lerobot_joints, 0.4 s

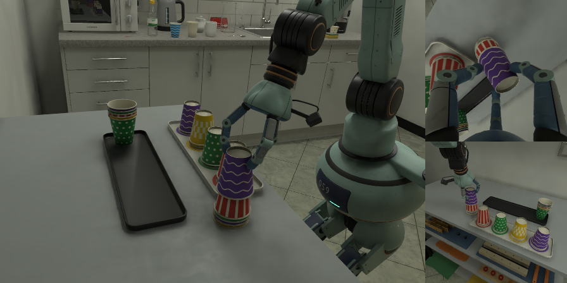R joints -21 1 114 -9 32 9, 452 161 991, 39 12 -91, 87 28 41, 57, tips 0 -35 146, 32 18 147, -32 18 147. Torso joints 181. Base. Camera 756 667 1306, -37 -82 -44, -92 38 7
{"j1.pos": -20.5, "j2.pos": 0.7, "j3.pos": 113.8, "j4.pos": -9.0, "j5.pos": 31.5, "j6.pos": 8.5, "grip.pos": 40, "thumb_x.pos": 0.0, "thumb_y.pos": -35.0, "thumb_z.pos": 146.1, "index_x.pos": 32.3, "index_y.pos": 17.6, "index_z.pos": 146.7, "middle_x.pos": -32.4, "middle_y.pos": 18.3, "middle_z.pos": 146.7, "t1.pos": 180.5, "forward.pos": 0.0, "left.pos": 0.0, "turn_left.pos": 0.0}

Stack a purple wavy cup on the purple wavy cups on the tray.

{"j1.pos": -17.0, "j2.pos": -5.8, "j3.pos": 109.2, "j4.pos": -9.4, "j5.pos": 43.7, "j6.pos": 13.4, "grip.pos": 29, "thumb_x.pos": 0.0, "thumb_y.pos": -35.1, "thumb_z.pos": 146.1, "index_x.pos": 27.2, "index_y.pos": 18.0, "index_z.pos": 147.0, "middle_x.pos": -28.4, "middle_y.pos": 18.0, "middle_z.pos": 146.5, "t1.pos": 180.6, "forward.pos": -0.1, "left.pos": 0.0, "turn_left.pos": 0.0}
